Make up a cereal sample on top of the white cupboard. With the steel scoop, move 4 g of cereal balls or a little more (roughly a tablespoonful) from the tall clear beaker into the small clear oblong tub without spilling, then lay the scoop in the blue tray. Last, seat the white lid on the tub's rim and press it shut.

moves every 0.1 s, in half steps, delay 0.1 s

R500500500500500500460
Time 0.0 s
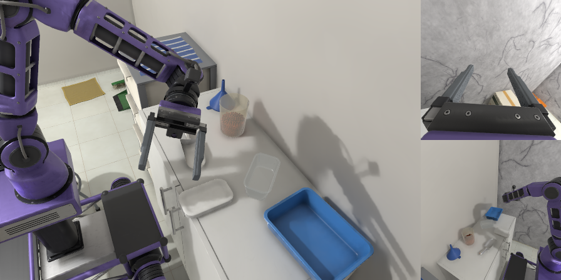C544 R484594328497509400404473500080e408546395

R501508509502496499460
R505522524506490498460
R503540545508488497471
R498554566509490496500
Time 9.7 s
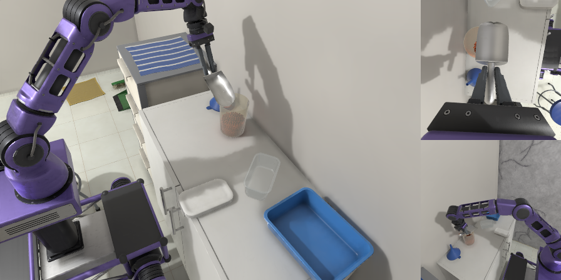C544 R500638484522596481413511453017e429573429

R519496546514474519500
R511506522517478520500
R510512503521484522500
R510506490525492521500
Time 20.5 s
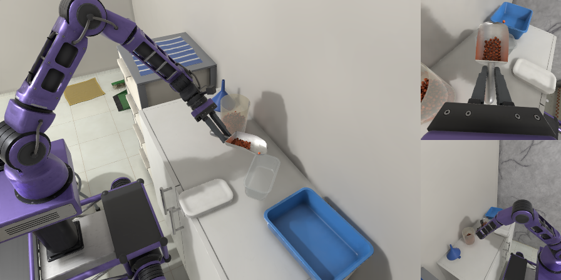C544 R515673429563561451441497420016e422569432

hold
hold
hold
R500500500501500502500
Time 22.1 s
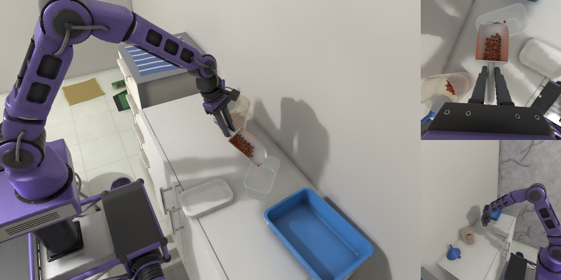C544 R516662427533594498436521426016e428555395

R507480482535502511500
R507482480534504510500
R506482478535504507500
R507482475536504506500
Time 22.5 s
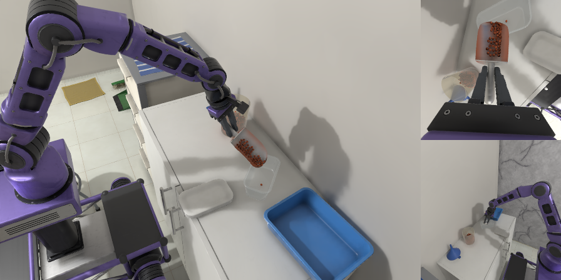C544 R518658423527594523432535435016e430555380

R507482472536504508500
R509480471536502508500
R512480472535502511500
R510482470535502511500
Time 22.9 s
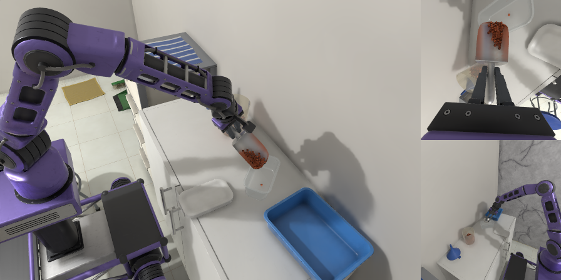C544 R520654417522586546428546448016e432558364

R512484469535502511500
R512486466535500511500
R511490465534500512500
R511492465534502512500
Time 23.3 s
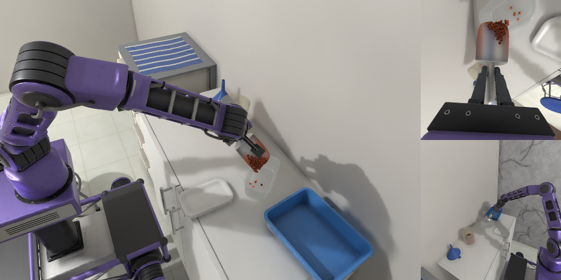C544 R523651410515572567423551462016e435566349

R511494465535502511500
R513496463535502511500
R511498465535502511500
R511502465535502511500
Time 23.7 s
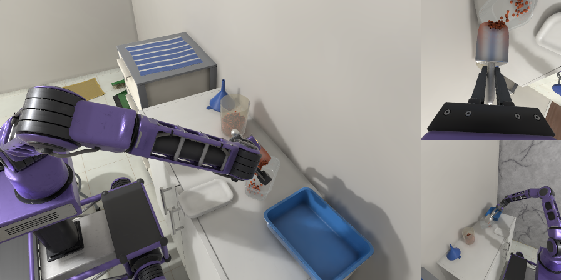C544 R525649402510553584418553477016e439578337

R509504469531500509500
R508504474525500507500
R504502485515500504500
hold
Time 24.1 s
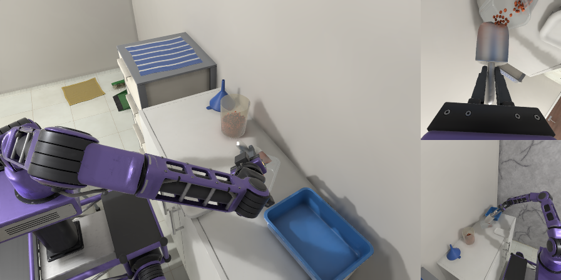C544 R527650396508537592415551487016e442589329

hold
hold
hold
hold
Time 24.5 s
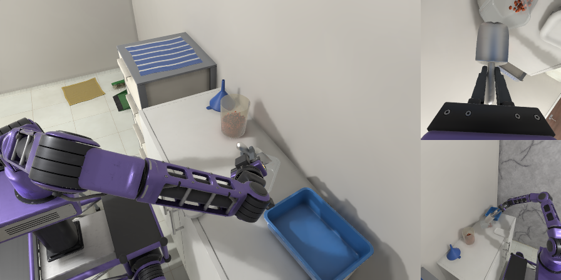C544 R527650396508537592415551487016e442589329

R501500502
hold
hold
hold
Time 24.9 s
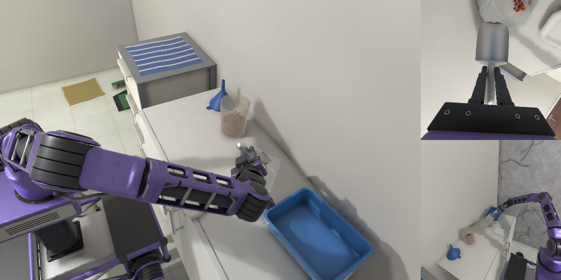C544 R527650396508537592415551487016e442589329

hold
hold
R500496500488504497500
R500490500477506492500
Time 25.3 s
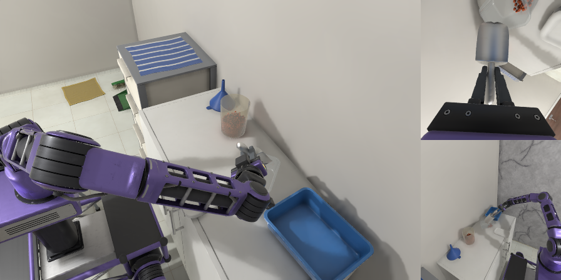C544 R527650397510542590416552485016e441587330

R502486499469506488500
R505490494465506489500
R509490491463504487500
R512492489465502489500
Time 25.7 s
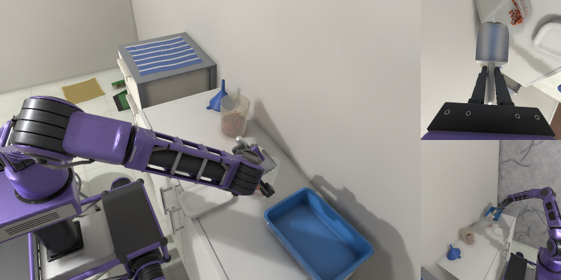C544 R528648396517560578420554476016e436574338

R515496484465500489500
R522500479465500489500
R527506473463500487500
R532512469463498487500
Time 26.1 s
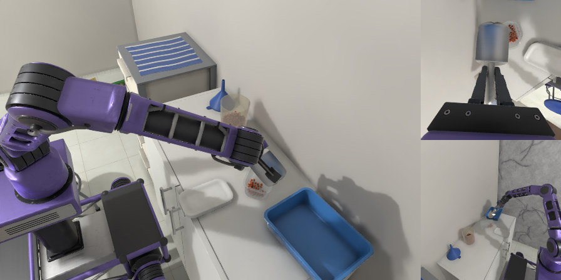C544 R533648390524579556425552459016e435567347

R537518463463498487500
R539526459465498489500
R543534456463496490500
R547542453463496490500
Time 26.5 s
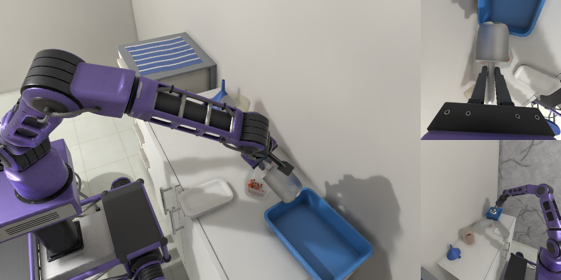C544 R542655381529589534430544444016e440568354

R549548452465496489500
R548552450465496486500
R548558450463494487500
R547560453465494489500
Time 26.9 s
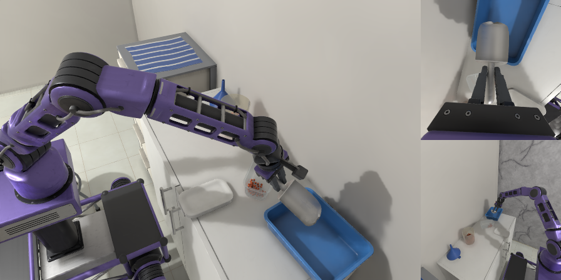C544 R552665372536592514435535432016e447573360

R539554462470496490500
R527540473477498492500
R514522485
R504506495496500498500
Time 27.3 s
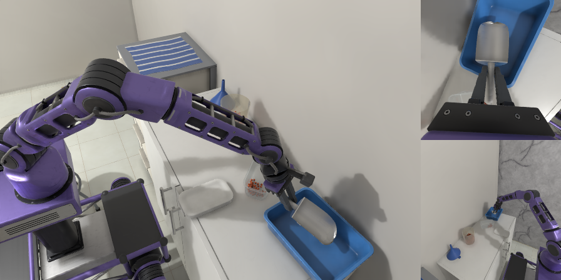C544 R558674366540591499438527426016e452578365

hold
hold
R511516492490500497500
R523532481481498494500
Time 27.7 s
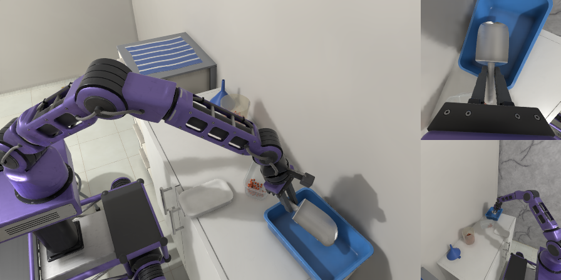C544 R559675365542591497439525425016e453579366

R531544478475498493500
R531546475471498491500
R527546480469498491500
R521542485469498491500
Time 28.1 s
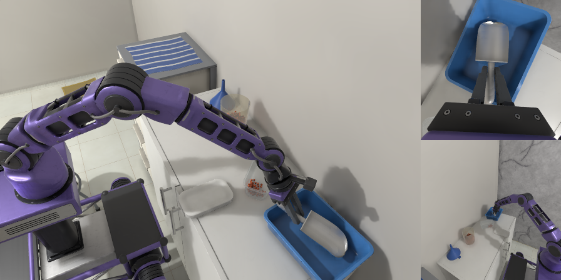C544 R565685360547586479441512420016e459586376

R513534491472500493500
R508528494479500495500
R505520496
R500518497496500498515
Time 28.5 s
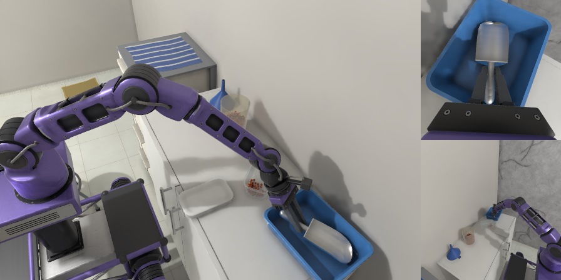C544 R567692358550580467442503419016e462593386

hold
R498504501
hold
hold
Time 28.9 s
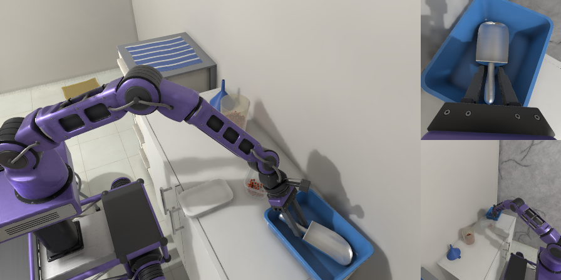C544 R567693358550580467442502419031e462593387

hold
hold
hold
hold
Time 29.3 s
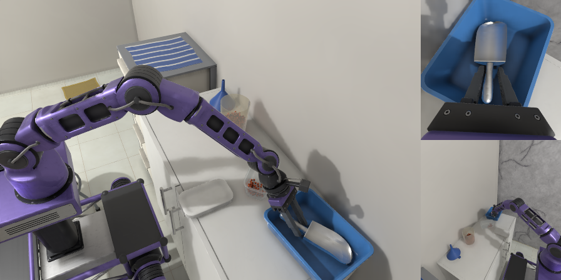C544 R567693358550580467442502419031e462593387

R502500499
hold
hold
hold
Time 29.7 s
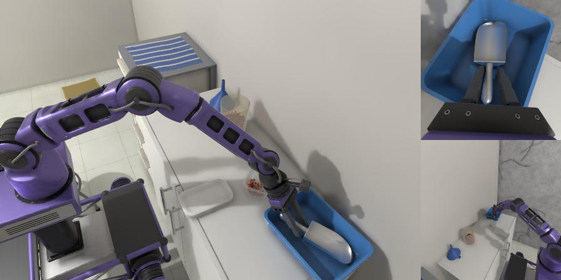C544 R567693358550580467442502419031e462594387

hold
hold
hold
hold
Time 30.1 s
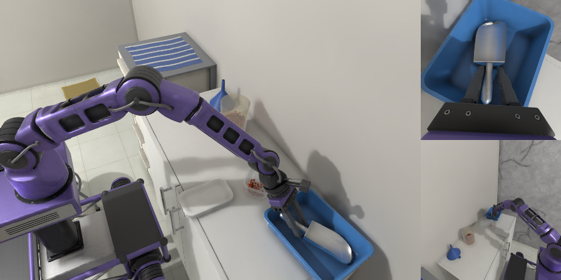C544 R567693358550580467442502419031e462594387

hold
hold
hold
hold
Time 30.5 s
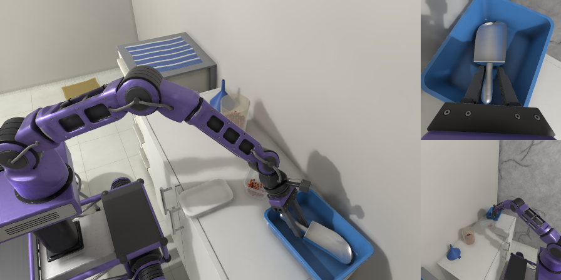C544 R567693358550580467442502419031e462594387

hold
hold
hold
R492480503e491484509
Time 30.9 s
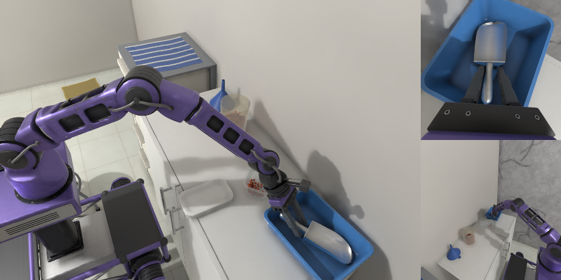C544 R567693358550580467442502419031e462594387

R485458506502500499500e481464511
R474440509507500492500e468438506
R465436503511498485515
R457440499515496477500
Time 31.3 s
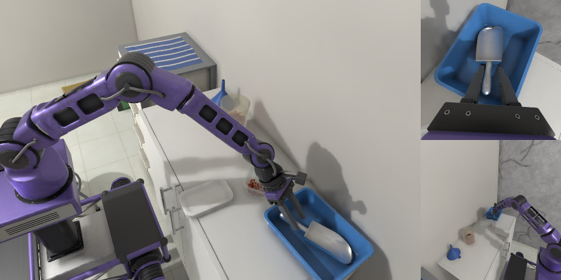C544 R561680359557577472443512418045e456581389

R452454495520494473500
R445466489523494473500
R435474486526494474500
R427484484527492476500
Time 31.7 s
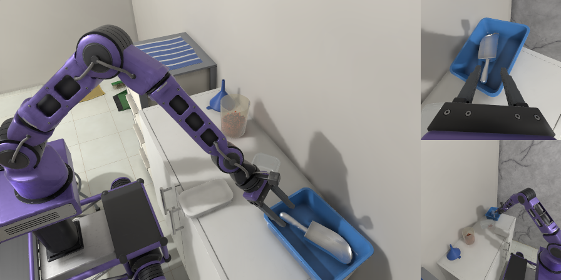C544 R550673357571569485450534420046e445568386

R419490485526490478500
R409498485527488480500
R403506486530486483500e470480425
R399514490531486488500e477490425
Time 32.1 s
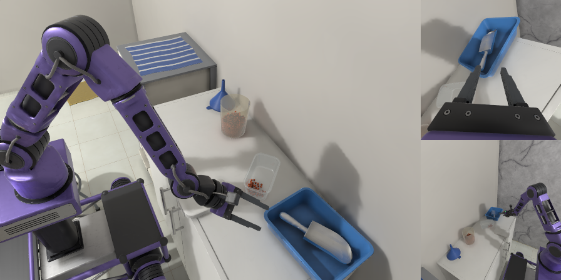C544 R530673354581558504463557426046e437561373

R399518494532486489500e485500432
R400526502532486494500e494510435
R400530506532486496500
R402532512534486500500
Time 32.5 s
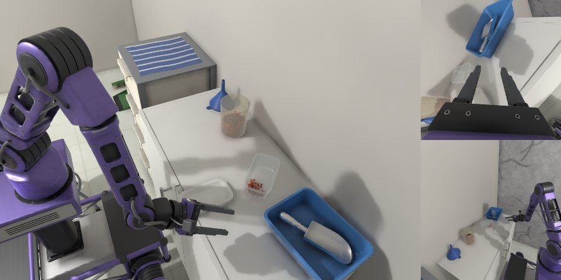C544 R509677354583549525474574439046e435562359

R410534516534486502500
R419534522534486505500
R427532526535486507500
R436532527534486510500
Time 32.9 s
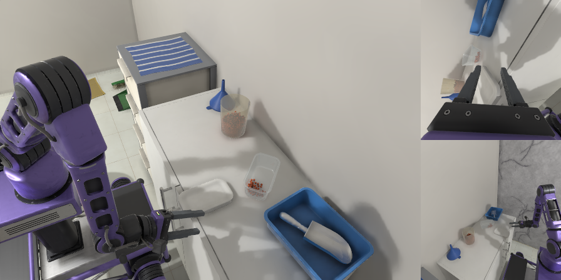C544 R490683358579543544476587458046e438570346

R445530530533488511500
R457526529529490509500
R469520525523490508500
R483510515514494505500
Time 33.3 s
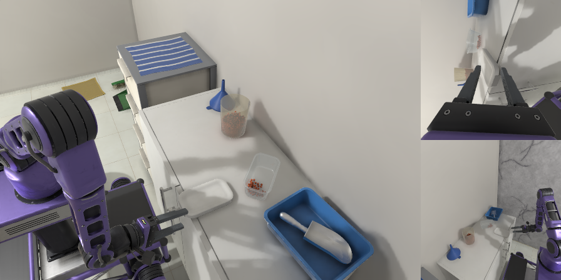C544 R481689364572537559473593475046e441578338

hold
hold
hold
R489508515508496504500
R479516535518494507500
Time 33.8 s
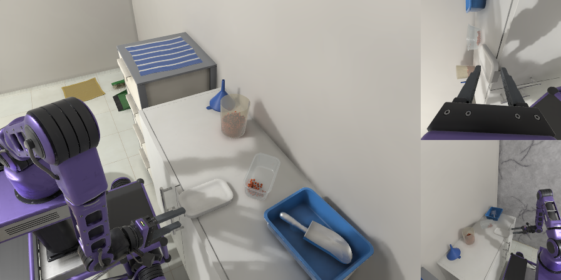C544 R480689365571536561472593477046e441580337

R483518547515494507500
R491516551
R500514544
R510512530500500500500
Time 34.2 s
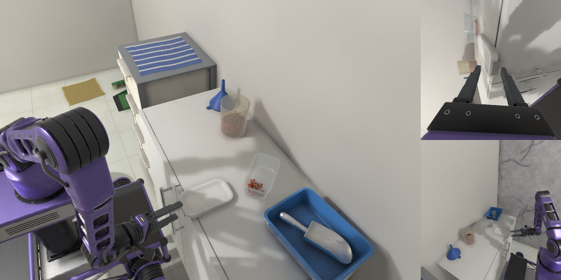C544 R477693375568533566470594484046e445585337

R515508521
R512504513
R508502507
hold
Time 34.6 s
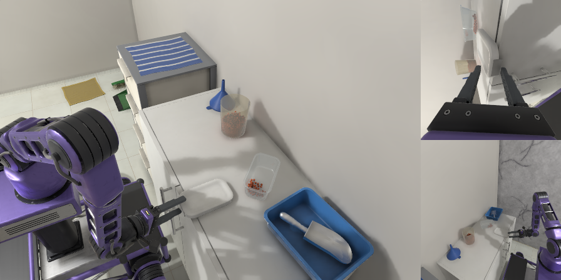C544 R479694380568533566470594484046e447586339

hold
R500500500500500500460
R500500500500500500460
R500500500500500500460
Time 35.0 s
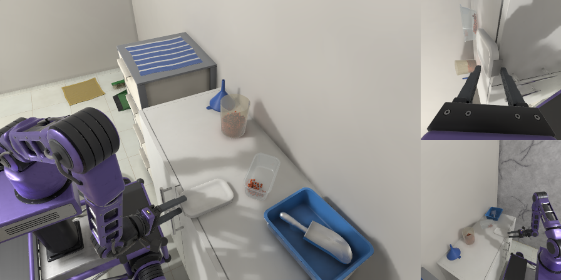C544 R479694380568533566470594484031e447586339

R499500498500500500469
hold
hold
hold
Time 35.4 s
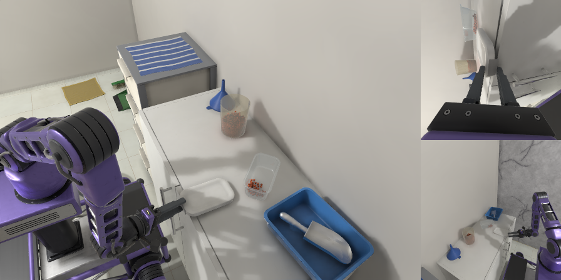C544 R479694380568533566470594484027e447586339

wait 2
R503484500502494496500
R504468502504486492500
R510458503506478488500
R518456504508474484500
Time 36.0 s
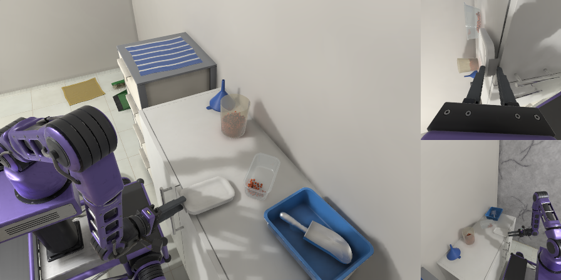C544 R480689380563528573476596484027e446583339

R536454508508472484500
R554454510506470488500
R573458511503472490500
R584464510501476492500
